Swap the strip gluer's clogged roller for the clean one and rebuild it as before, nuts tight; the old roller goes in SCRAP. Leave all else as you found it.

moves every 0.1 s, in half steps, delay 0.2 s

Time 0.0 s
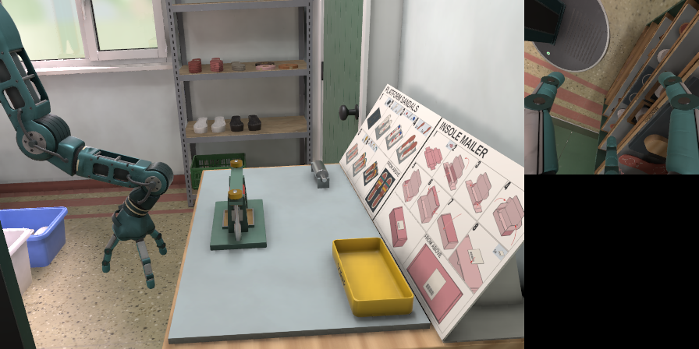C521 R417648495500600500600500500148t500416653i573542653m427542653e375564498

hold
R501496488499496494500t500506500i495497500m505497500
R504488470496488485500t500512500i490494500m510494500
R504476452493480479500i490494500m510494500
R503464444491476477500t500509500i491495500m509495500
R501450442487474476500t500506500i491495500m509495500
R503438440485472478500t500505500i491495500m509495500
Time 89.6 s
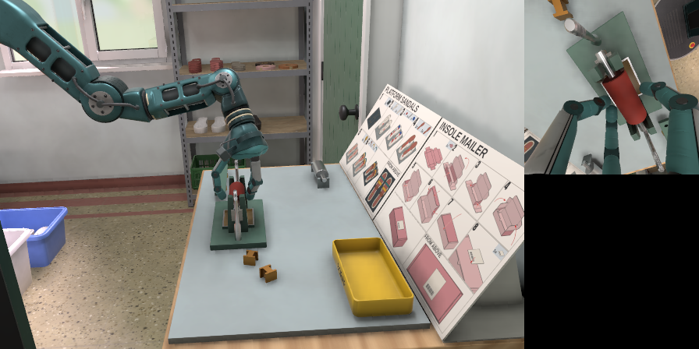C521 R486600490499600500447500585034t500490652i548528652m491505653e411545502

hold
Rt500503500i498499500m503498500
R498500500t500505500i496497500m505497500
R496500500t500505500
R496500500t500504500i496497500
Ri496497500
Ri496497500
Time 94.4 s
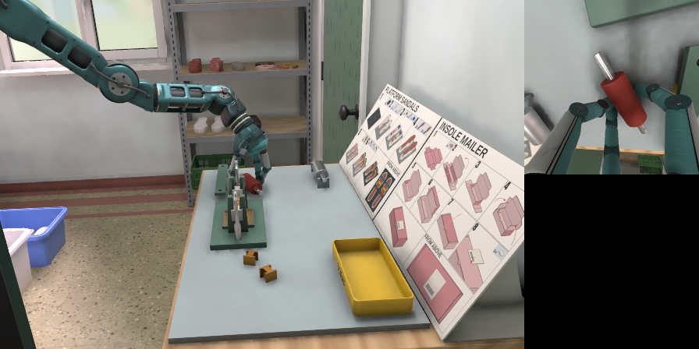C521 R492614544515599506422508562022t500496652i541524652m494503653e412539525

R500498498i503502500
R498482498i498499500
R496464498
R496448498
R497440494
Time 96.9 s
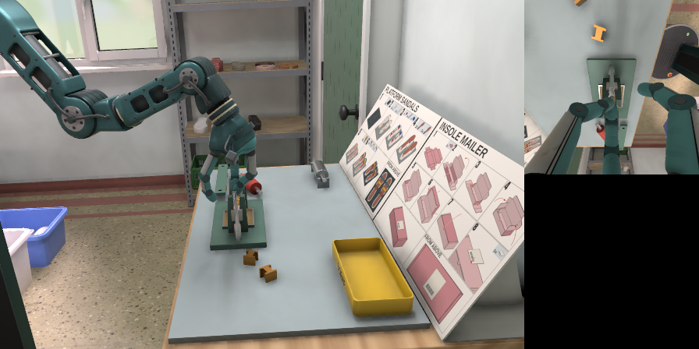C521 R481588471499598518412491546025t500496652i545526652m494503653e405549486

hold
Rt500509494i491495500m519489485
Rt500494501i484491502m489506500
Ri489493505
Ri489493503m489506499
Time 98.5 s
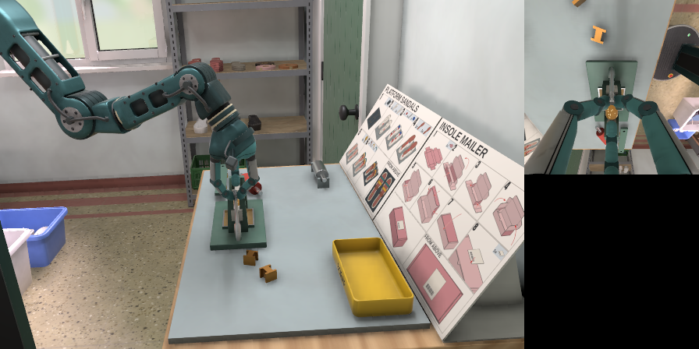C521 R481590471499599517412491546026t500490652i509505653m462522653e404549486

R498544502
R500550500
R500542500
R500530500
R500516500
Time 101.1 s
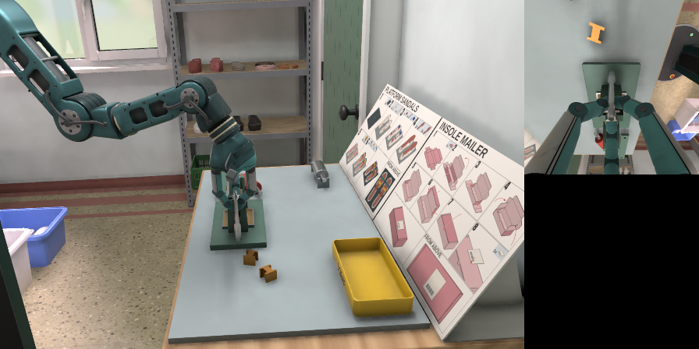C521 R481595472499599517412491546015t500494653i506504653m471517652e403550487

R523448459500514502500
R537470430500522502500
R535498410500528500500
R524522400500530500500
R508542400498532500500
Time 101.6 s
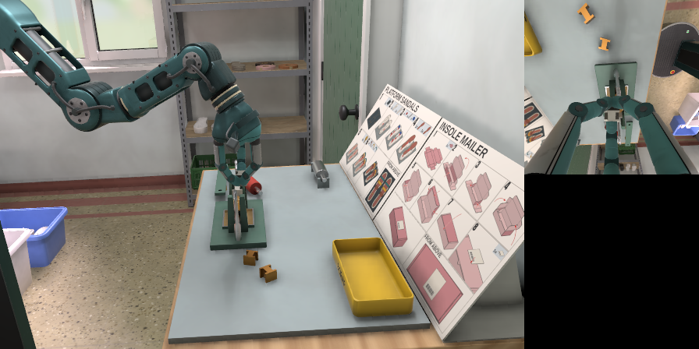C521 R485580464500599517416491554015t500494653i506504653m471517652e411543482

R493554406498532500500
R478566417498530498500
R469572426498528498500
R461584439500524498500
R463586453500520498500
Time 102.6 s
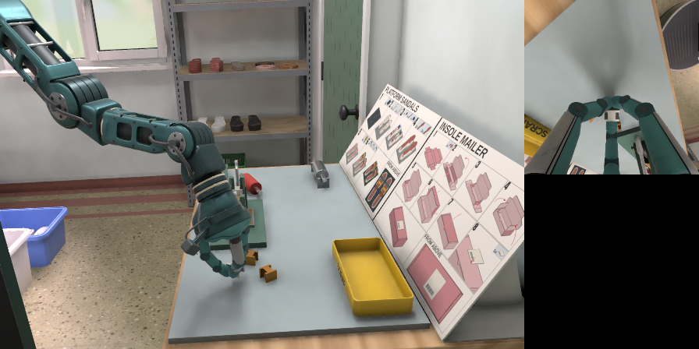C521 R479611429508599515447491584015t500494653i506504653m471517652e410538467

hold
hold
hold
hold
R500502500
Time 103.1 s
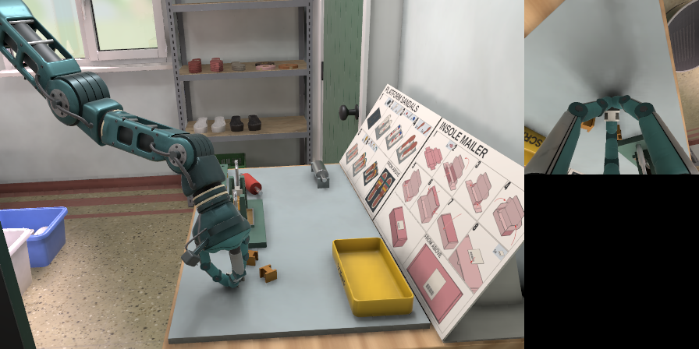C521 R479615429508599515447492584015t500494653i506504653m471517652e411537467

hold
hold
Ri487493492m510494497
Rt500499498i497498496m506496498
Rt500480501i516509500m499501500
Rt500470500i528516500m494504501
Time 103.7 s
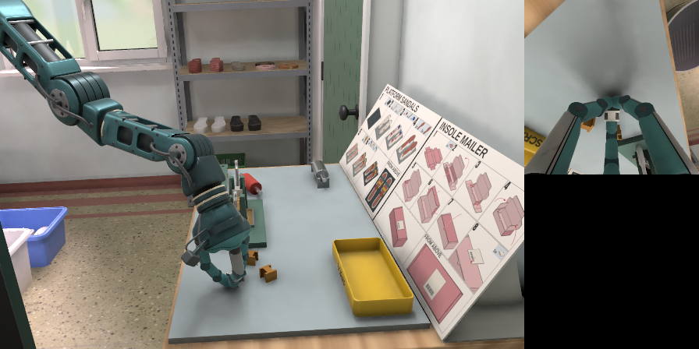C521 R479615429508599515447492584015t500494653i506504653m471517652e411537467

Rt500471500i530517500m493504501
R500496498t500479499
R502478500t500491499i509505499
R502454502
R500430514500502500500
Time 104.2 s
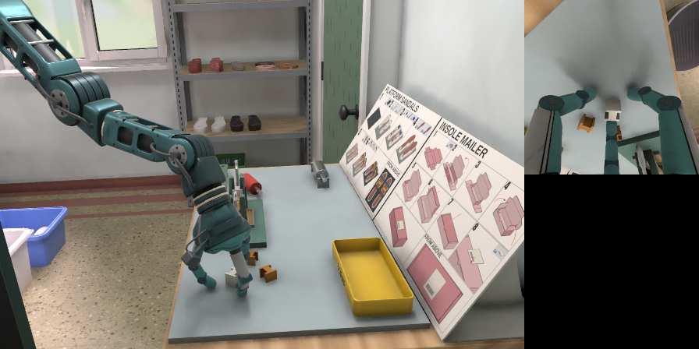C521 R479615429508599515447492584061t500462653i534519653m465520653e411537467

R498416530498506500500
R499416554496510500500
R501422573494514501500
R501434587492516501500
R502444595492518501500
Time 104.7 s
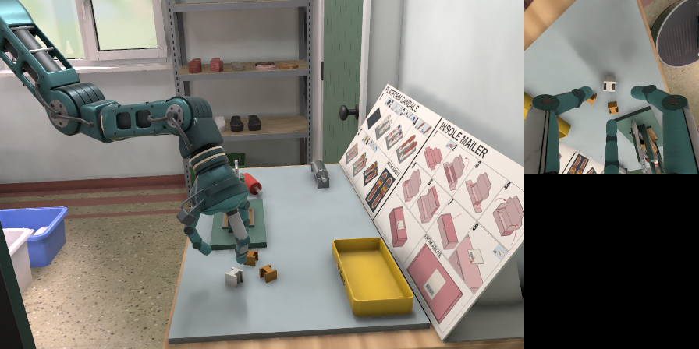C521 R479597435509599513450494586066t500459652i536521652m464521653e407544473

R502456601492520501500
R501462603492520501500
R501468605490520499500
R501474607490520499500
R501482609490522499500
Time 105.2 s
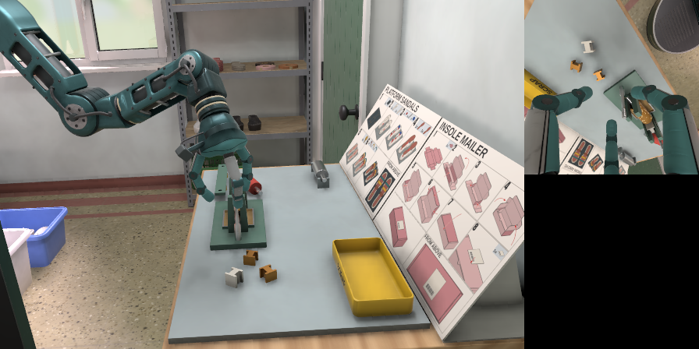C521 R480583459510599503465501594066t500459652i536521652m464521653e406548487

R501488609490522497500
R501496607490520497500
R499504607492520497500
R499514607492520497500
R500528599492520497500
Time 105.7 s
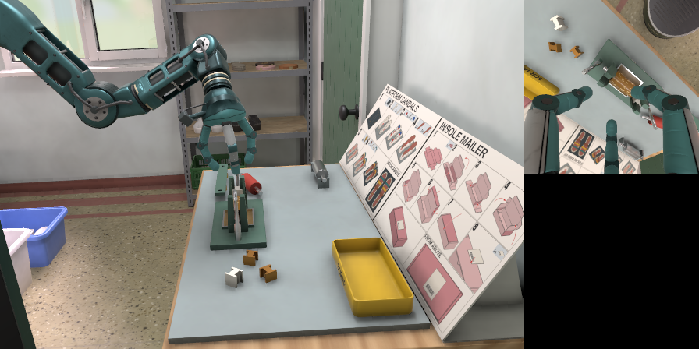C521 R480579487513599491484511598066t500459652i536521652m464521653e408548504

R501542575494514497500
R500548546496508498500
R502540520
R499528506
R500514500
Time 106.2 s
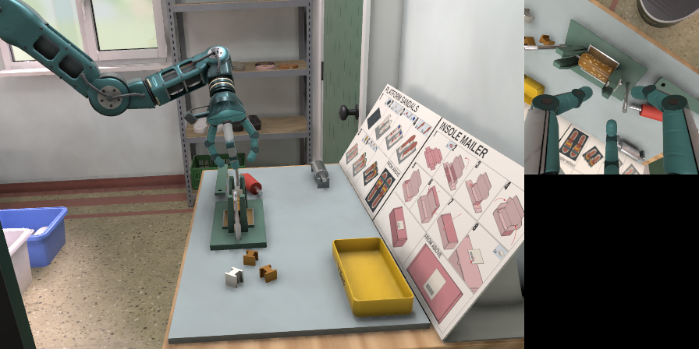C521 R479587508514598483498518598066t500459652i536521652m464521653e409545516

hold
R500500500
hold
hold
R500500498500502500500
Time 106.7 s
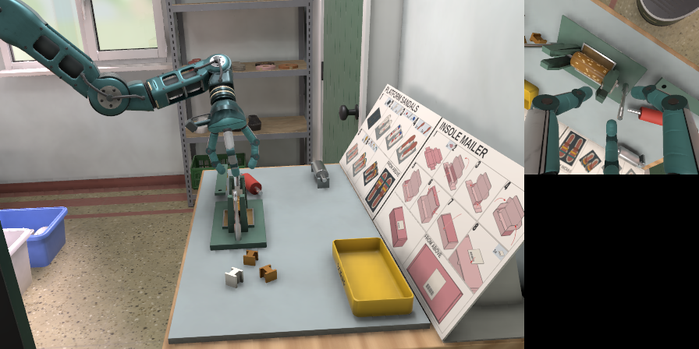C521 R479591509514598483499517598066t500459652i536521652m464521653e409545516

Rt500497500i486492501m516491500
Ri489494503m511493503
Ri489494503m512493502
Ri487492501m514492500
Ri484491498m516491497
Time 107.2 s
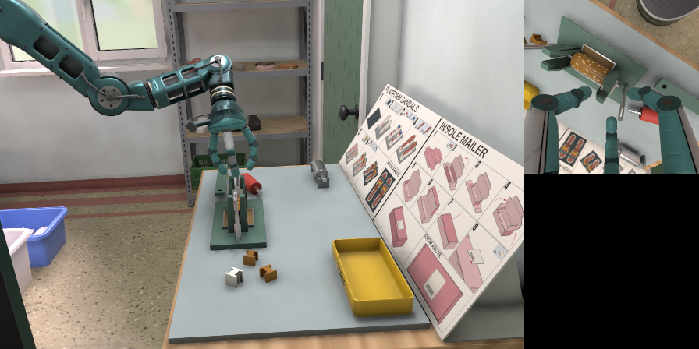C521 R479591509514598483499517598055t500457652i528516654m473516654e409545516

Ri485491497
hold
hold
hold
hold
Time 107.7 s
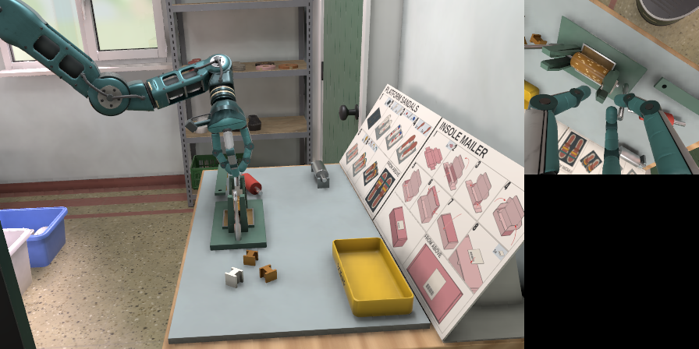C521 R479591509514598483499517598029t500456652i511506653m490506653e409545516

R500514500
R500532500
R498544500500498500500
R500546500
R500540500
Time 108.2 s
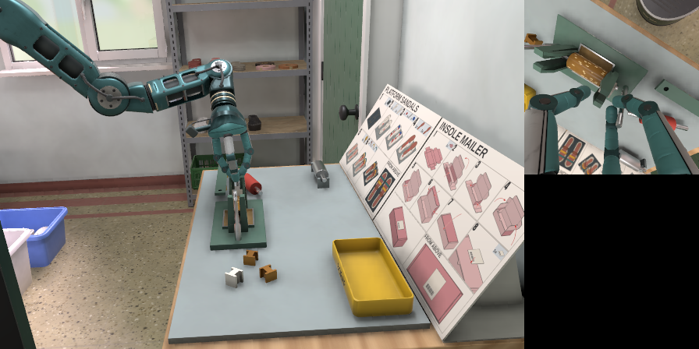C521 R479595509514598483499518598027t500456652i509505652m490506652e409545516

R500530500
R500516500
hold
hold
hold
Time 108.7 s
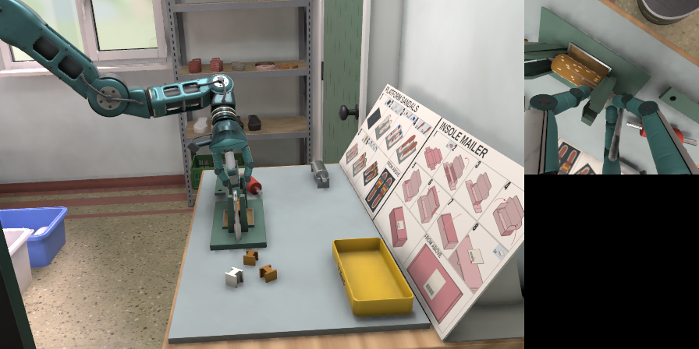C521 R479603509514598483499517598027t500456652i509505652m490506652e408545516

hold
hold
R500498500
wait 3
R500500498t500504500i496498500m504498500
R500500496
Rt500504500i496497500m504498500
R500500496t500504501m504498500
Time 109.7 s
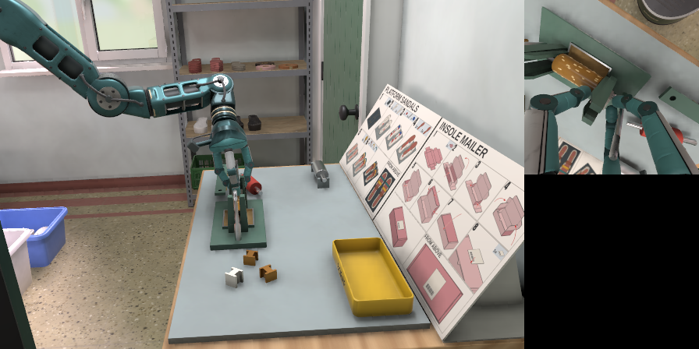C521 R479603509514598483499517598024t500458652i508504653m492505653e408545516

Rt500504500
Rt500505500
Rt500506500
hold
Rt500501499i495497497m506497497
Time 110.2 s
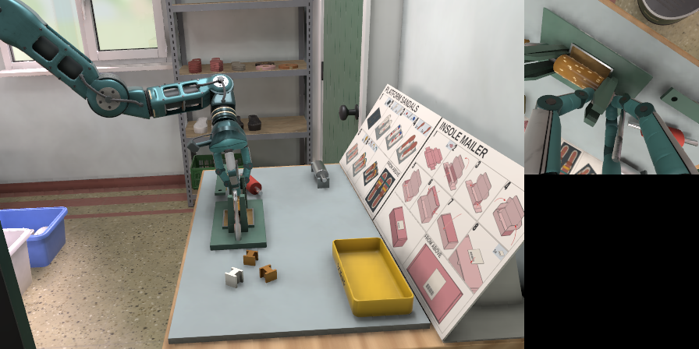C521 R479603508514598483499517598018t500464652i507504654m493504654e408546516

Rt500504498i491495494m510494494
Rt500508497i487492491m514492491
R500496500i486492492m514492491
R500476500t500508498
R498452500
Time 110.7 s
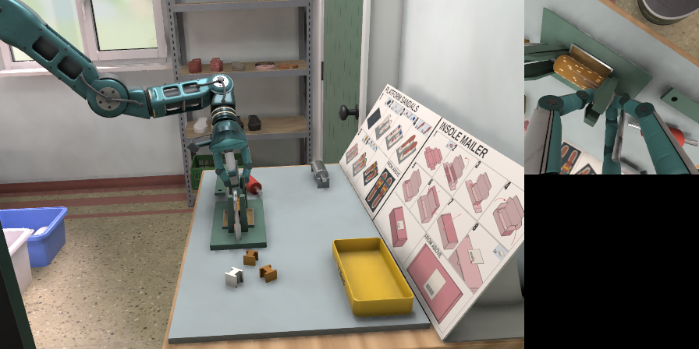C521 R479603508514598483499517598015t500466652i506503653m494503653e408546516

R498436500
R500430500m514492491
R503426494
R506428483500498500500
R518444454500492500500
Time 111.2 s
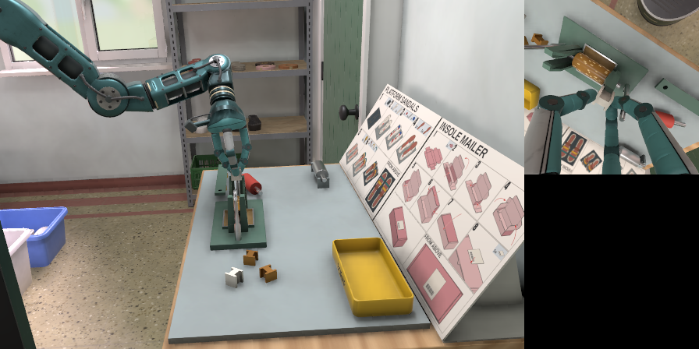C521 R479589508514598483498517598015t500466652i506503653m494503653e408545516

R528466421500486502500
R533486399502482502500
R532502391502480500500
R526514390500480500500
R519520392498480500500
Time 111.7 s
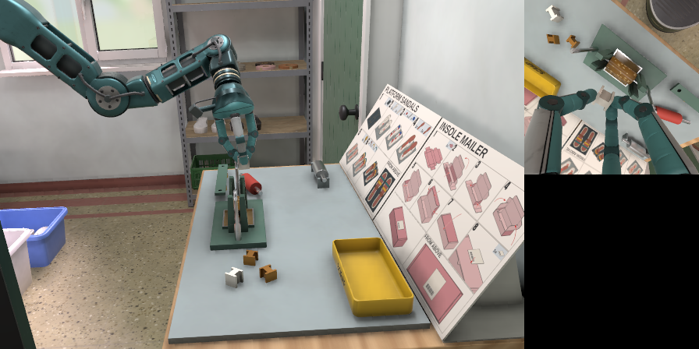C521 R485578491515598486488516598015t500466652i506503653m494503653e412544509

R513526393498482498500
R509530392500482498500
R503534392500482498500
R501536391500482498500
R495542395500484500500
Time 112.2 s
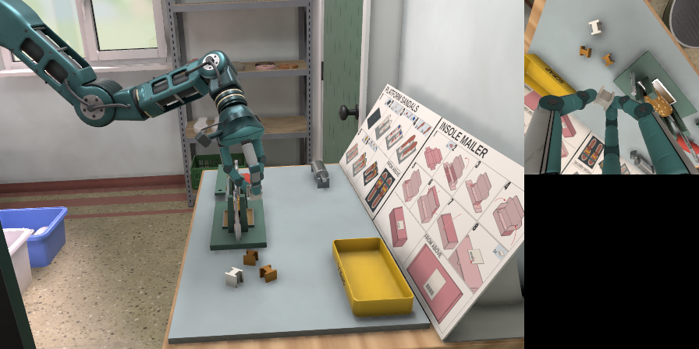C521 R490585462517598489471516594015t500466652i506503653m494503653e411545494

R493542396498484500500
R488546400498484498500
R486552402498484498500
R483560407498486498500
R482566417500488498500
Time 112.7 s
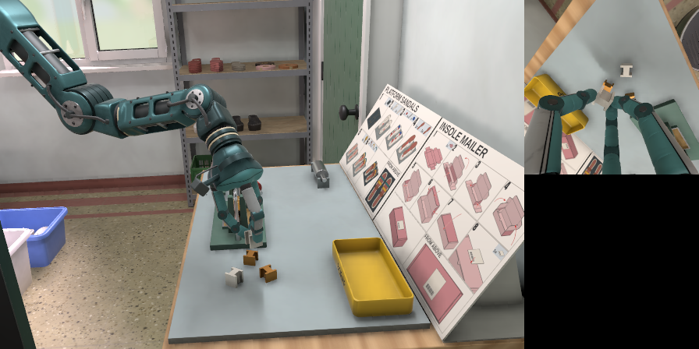C521 R488596435519598491457516589015t500466652i506503653m494503653e408545480

R485564442500490498500
R492556465
R496544487498498500500
R498528498
R500514502
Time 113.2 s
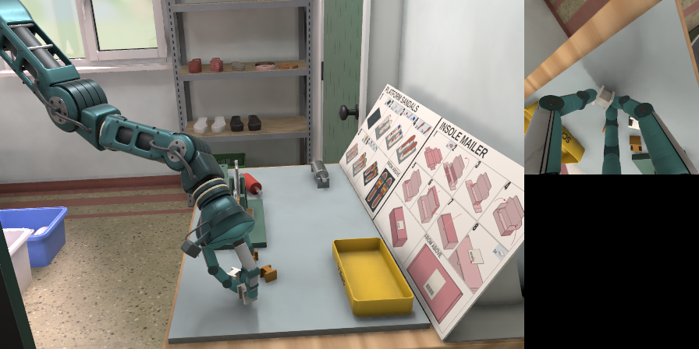C521 R485612418521598493450517585015t500466652i506503653m494503653e408541469

hold
R500502502
hold
Rt500506499i490494494m511494494
Rt500502499i496498498m504498498
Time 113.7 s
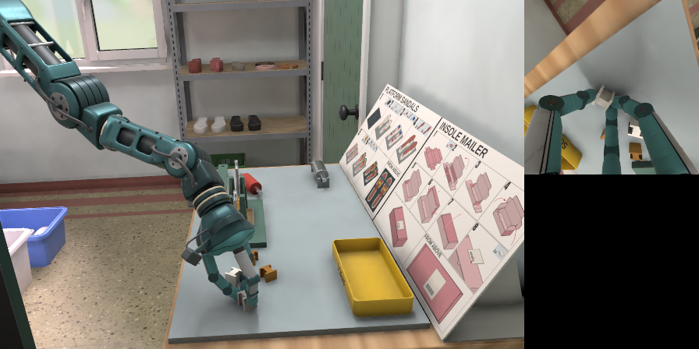C521 R485614419521598492450517585015t500466652i506503653m494503653e410539468

Rt500499500i501500500m499500500
Rt500499500i501501500m499501500
Rt500498500i502501500m498501500
Rt500498500i502501500
R500496500t500494500i506503499m495503499
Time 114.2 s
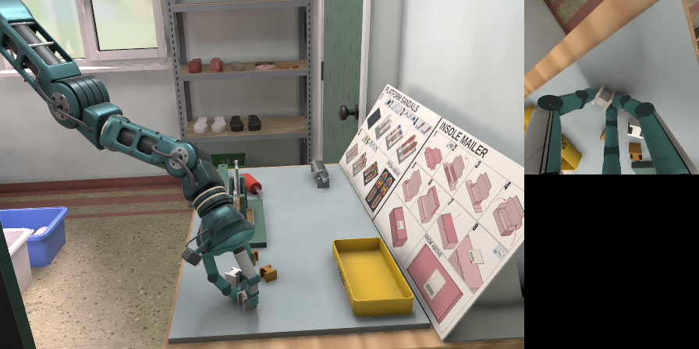C521 R485614419521598492450517585019t500464652i507504654m492504654e410539468

R500474500t500489500i514508499m486508499
R501452504t500485500i523513499m477513499
R501430528502498502500t500486500i524514499m476514499
R501422555501498504500t500492501i517510500
R503420577501500506500t500498500
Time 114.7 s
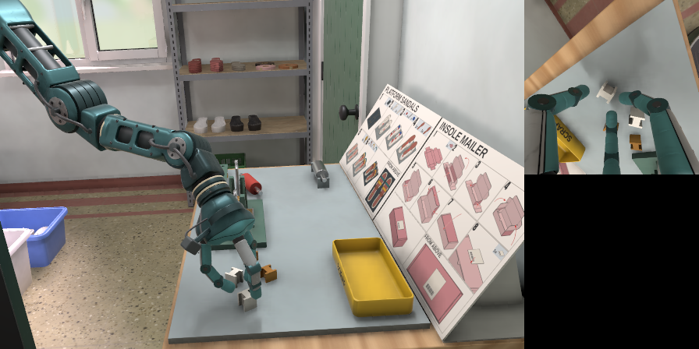C521 R485608419520598492450517585051t500451652i523513653m477513653e408541470

R503428589503500508500t500502500
R504434595503500510500t500504500m499501500
R504440599505500511500t500504500
R504446601505500509500t500505500
R503452603505500509500t500505500
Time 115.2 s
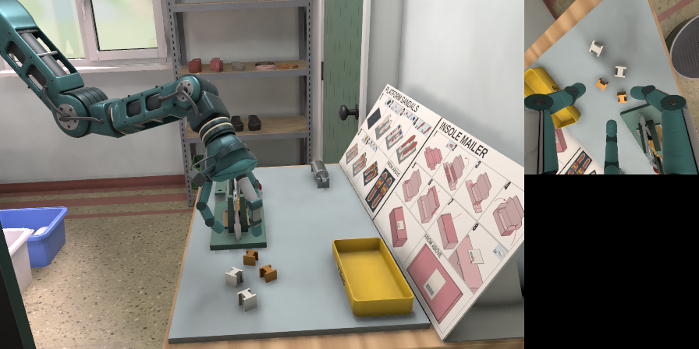C521 R485589441515599494448513585072t500449653i535520653m464521652e406546480

R505460609503500510500t500505500
R506468612503500510500t500505500
R506484614505500511500t500505500
R504504611505500511500
R502536599503498510500
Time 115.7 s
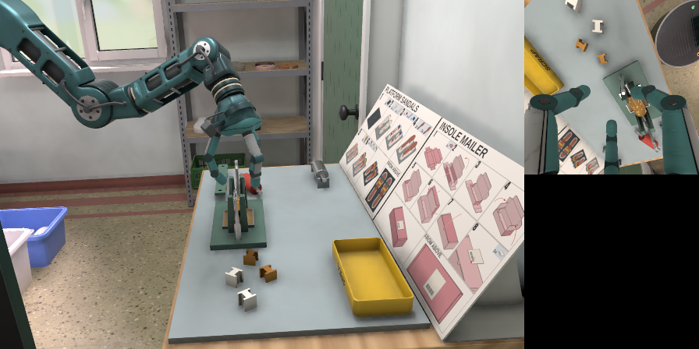C521 R486578469507600497448506585067t500456653i535520653m464521652e411545491

R502562581503498506500
R502576553503500504500
R501574526
R501558508
R500536502
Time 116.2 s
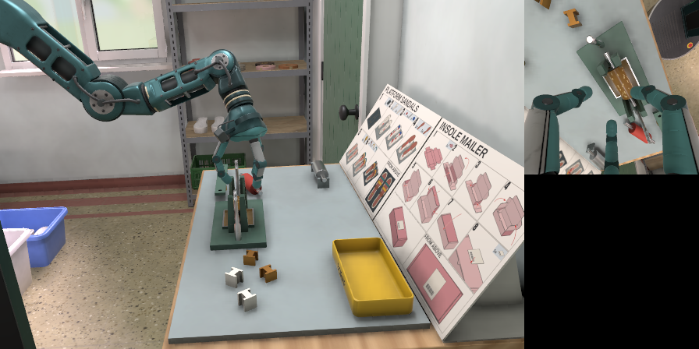C521 R486591490500600500447500585066t500458653i535520653m464521652e412544502

R500516500
hold
hold
Rt500512500i511506500m509495500
Rt500519503i513507500m511494504
Rt500519502m511494503
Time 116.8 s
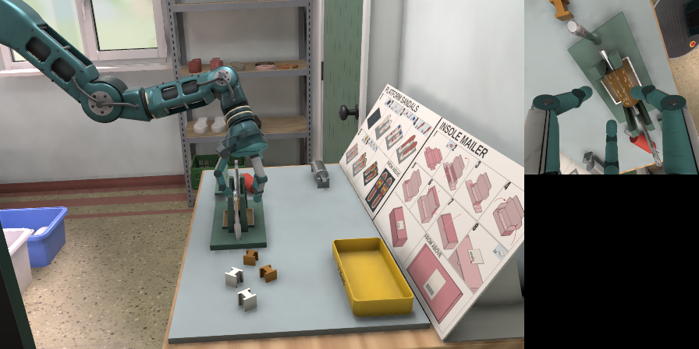C521 R486598490500600500447500585066t500458653i535520653m464521652e411545502

Rt500522499m512493502
Rm516491498
R500500500m516491497
hold
hold
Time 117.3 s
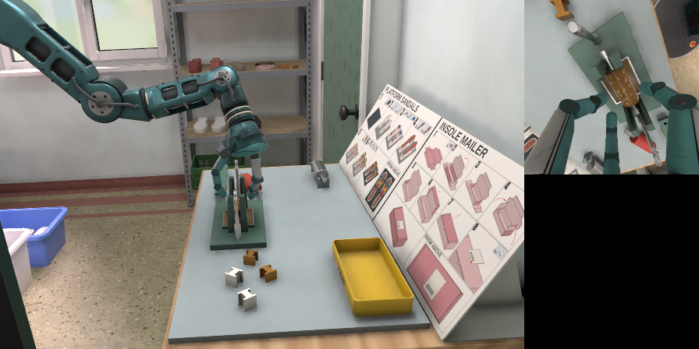C521 R486598490500600500447500585045t500486653i548528653m480512655e411545502

hold
R500524500
R500548498
R498554498
R500544500
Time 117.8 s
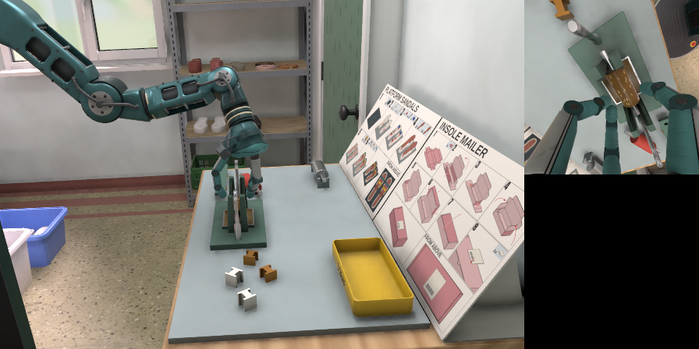C521 R486599490500600500447500585034t500490652i548528653m491505652e411545502

R500526500
hold
hold
hold
R498500500t500503500i498499500m502499500
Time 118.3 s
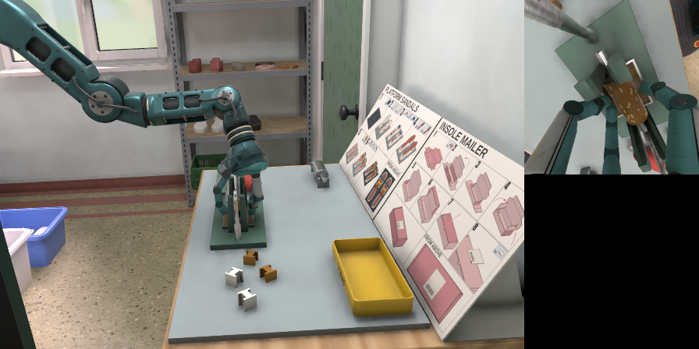C521 R486609490500600500447500585034t500490652i548528653m491505652e411545502

R498500500t500505500i496498500m504498500
R496500500t500505500
R496500501t500504500i496498500m504498500
Ri496498500
Ri496498500
Ri496497500
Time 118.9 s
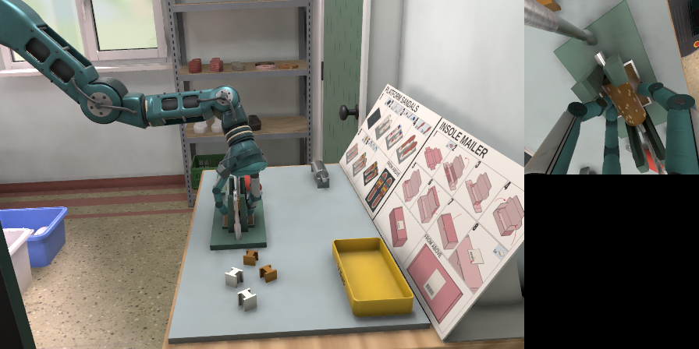C521 R486609490500600500447500585028t500493653i545526653m493504654e410546502

Ri496497500
Ri496497500
Rt500508496i493496499m509495495
Rt500516491i483490496m519489487
R500496500t500519488i478487493m524486482
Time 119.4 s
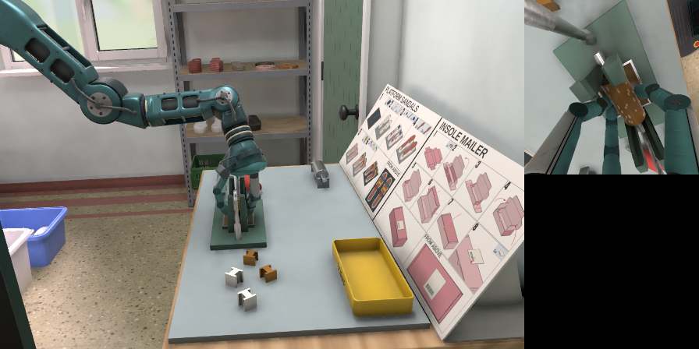C521 R485609490500600500447500585024t500493654i540523653m493504654e410546502

R500476500t500521487i475486492m526485480
R500454500t500522486i474485491m527484478
R500436500t500524484i471483489m529483475
R500426498t500522486i475485491m527485478
R500422498t500524484i472484489m529483475
R503420492t500526482i468482487m532482472
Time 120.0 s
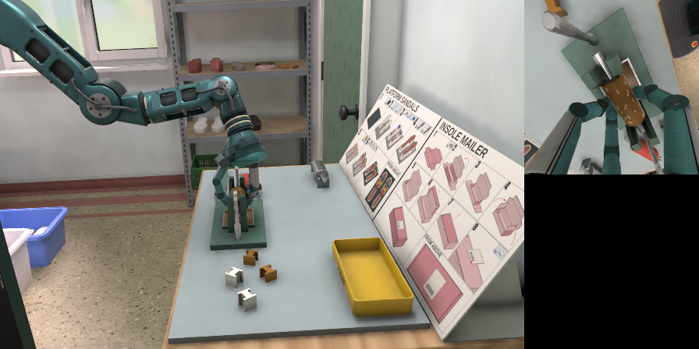C521 R485601490500600500447500585020t500494653i538522652m494503653e410546502

R509418473500500500500t500527481i467481486m533481470
R516414450500500498500
R521422428500500496500
R524432416500500496500
R525442408501498494500
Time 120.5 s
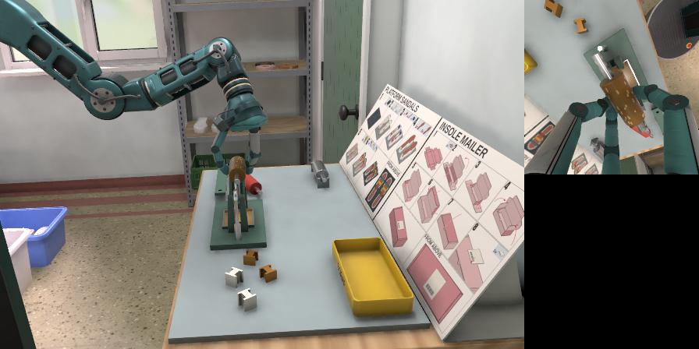C521 R487580485501600500447501585020t500495653i538522652m495503653e414542499

R528448405499498494500
R528456403499500494500
R528460403499500494500
R528468401501498492500
R531474397501498492500
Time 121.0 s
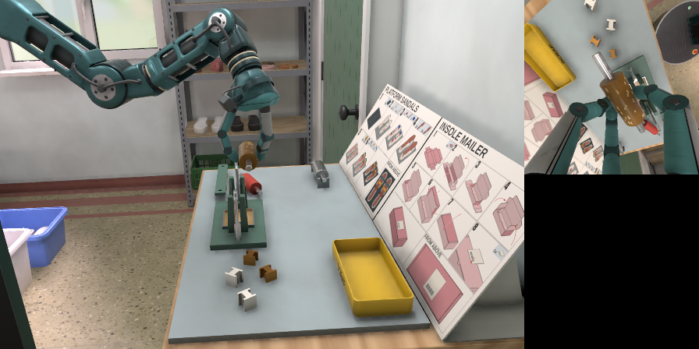C521 R495566461506600500446503584020t500495653i537522652m495503653e421533487

R529484397499500492500
R528496405499500494500
R518516434
R511528463500500496500
R503524488
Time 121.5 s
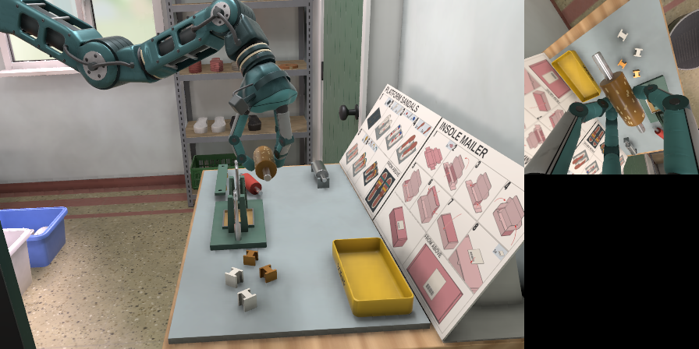C521 R502561435512599501446506584020t500495653i537522652m495503653e426520472

hold
hold
hold
R500498500 B501500500
B508500500
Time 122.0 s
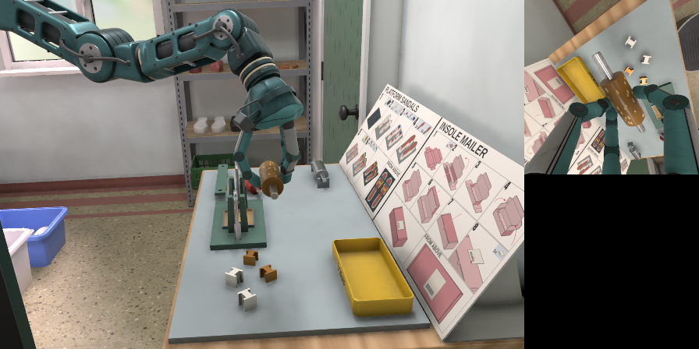C521 R504565430514599501446507584020t500495653i537522652m495503653e426518470

B521500500
B537500500
B550500499
B558500499
B560500499
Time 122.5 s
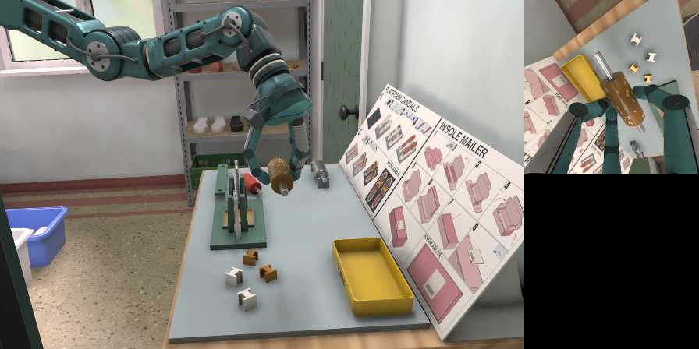C521 R510564430515599501446507584020t500495653i538522652m495503653e434518470

B558500499
B551500499
B540500500
B525500500
hold
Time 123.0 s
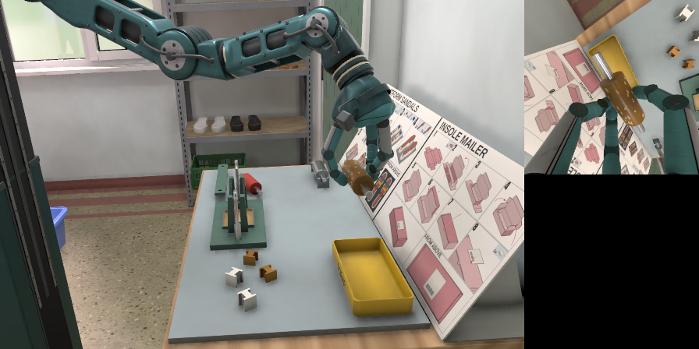C521 R542566429513599501446506584020t500495653i537522652m495503653e464518469

hold
hold
hold
hold
hold
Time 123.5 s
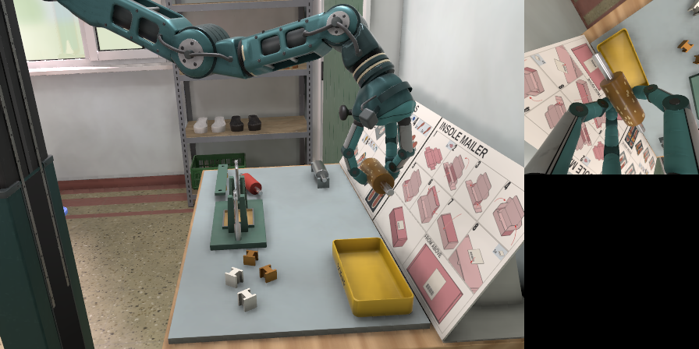C521 R548565429514599501446507584020t500495653i537522652m495503653e470518469

hold
hold
hold
hold
R498502500
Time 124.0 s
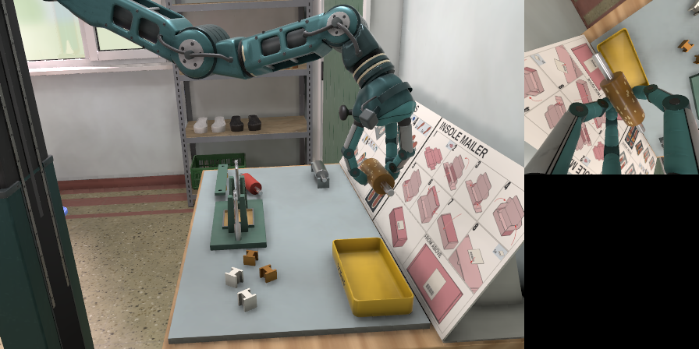C521 R548565430513599501446507584020t500495653i537522652m495503653e470518469

R502514500e500514500
R502528500e500530500
R500538502e500542500
R498546500e500544500
R498554500e500546500
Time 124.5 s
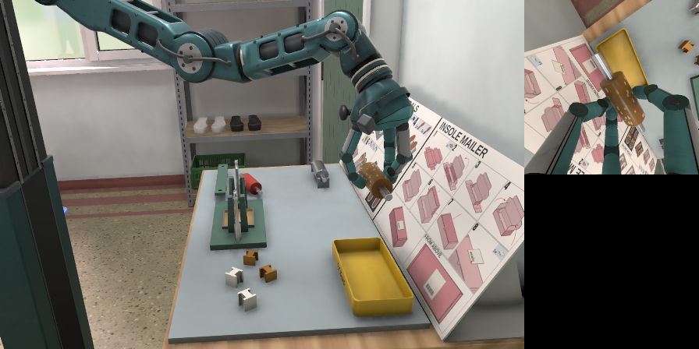C521 R548568429514599501446507584020t500495653i537522652m495503653e470521469

R498550500e500546500
R500546502e500546500
R500542502e500544500
R500540502e500542500
R498538500e500540500
